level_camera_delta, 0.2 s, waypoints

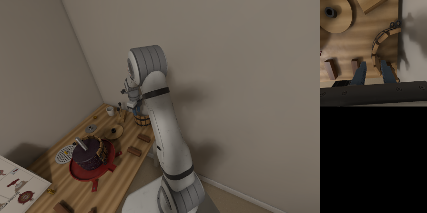R -161 604 591, 0 100 0, 41 0 91, 32. Base. Camera 765, 0 68 73, 100 0 0

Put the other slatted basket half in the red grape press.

R500509499500500500497
